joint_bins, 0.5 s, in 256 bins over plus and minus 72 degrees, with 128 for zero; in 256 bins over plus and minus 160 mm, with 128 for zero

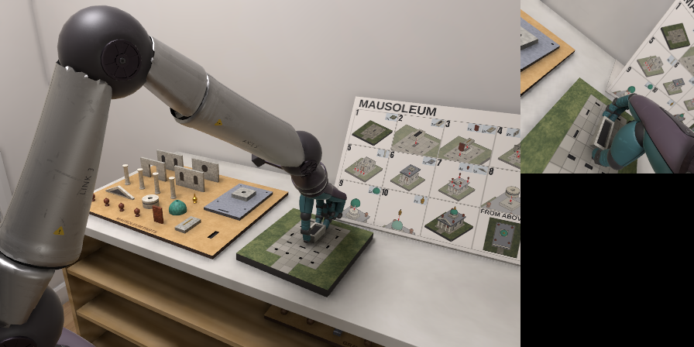R joints 29 27 6 95 23 25 -38, 586 -183 36, -1 0 -100, 100 -7 -1, 54, tips 15 11 124, 24 80 125, 6 80 125, -10 42 56, -22 41 51. Torso joints 521. Base. Camera -121 -458 486, 79 46 -40, 50 -86 0

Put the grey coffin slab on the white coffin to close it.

117 115 124 137 122 131 141 186 128 124 128 128 134 128 128 134 128 128 126 135 128 126 132 128 128 128 128
